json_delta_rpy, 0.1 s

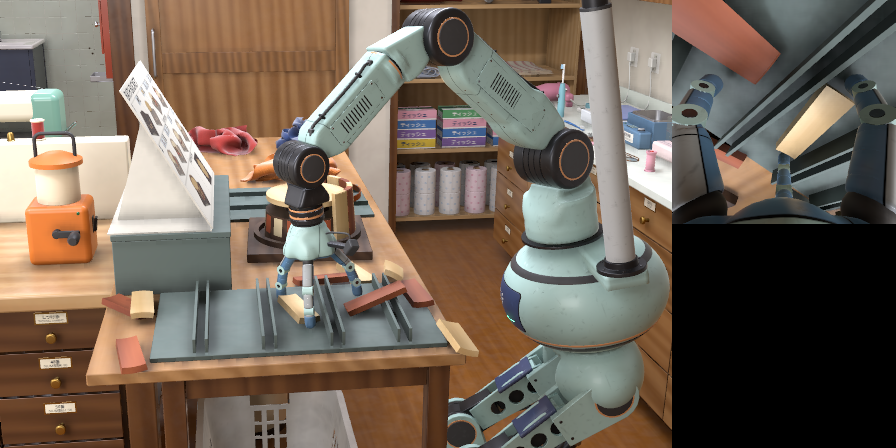R 442 257 26, -9 -4 -99, 93 37 -10, 142, tips 0 -80 146, 69 40 147, -69 40 147. Base. Camera 464 1737 633, -4 -95 -30, -100 4 0

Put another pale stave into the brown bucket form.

{"arm": {"position": {"x": 0.0, "y": 0.0, "z": 0.6}, "grip": 0.99, "thumb": {"thumb_x": 0.0, "thumb_y": 3.4, "thumb_z": -0.1}, "index": {"index_x": -2.2, "index_y": -1.1, "index_z": 0.3}, "middle": {"middle_x": 2.0, "middle_y": -1.4, "middle_z": 0.4}}}
